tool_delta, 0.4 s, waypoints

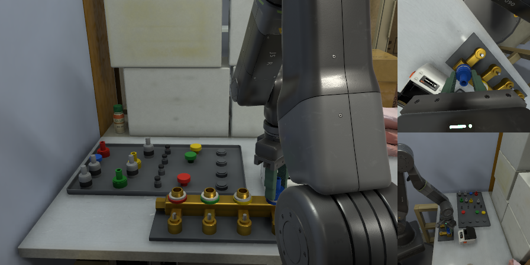R 158 405 643, 0 100 0, -68 0 -74, 36. Base. Camera 1228, 0 39 92, 100 1 0

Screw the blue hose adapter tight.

R500499499500500502511 B500500500
